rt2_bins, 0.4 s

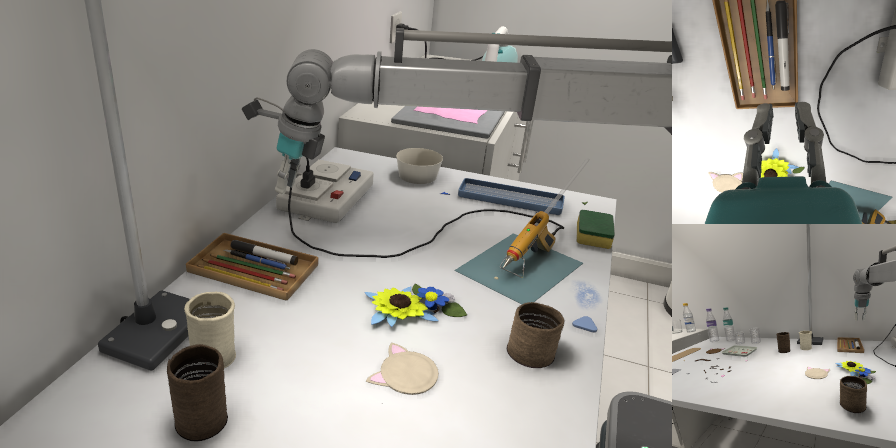R 926 260 164, 25 1 -97, 0 -100 -1, 20. Camera 476 1090 612, 34 -80 -49, -91 -40 2

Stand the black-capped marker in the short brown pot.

0 128 128 96 128 126 128 182
